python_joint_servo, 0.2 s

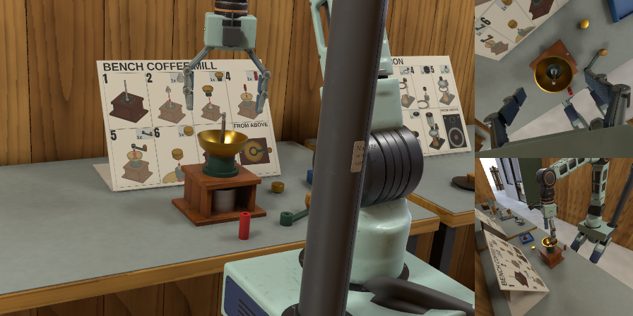R joints -6 18 -14 93 5 69 14, 510 -41 221, 0 0 -100, -39 -92 0, 126. Torso joints 248. Base. Camera -557 526 506, 83 -47 -31, -47 -88 7
arm.servo_j([-0.106, 0.318, -0.241, 1.627, 0.084, 1.205, 0.247])
arm.gripper.move(0.126)
torso.move(0.248)
base.move(0.000, 0.000, 0.000)

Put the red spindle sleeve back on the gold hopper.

arm.servo_j([-0.113, 0.273, -0.242, 1.612, 0.070, 1.270, 0.258])
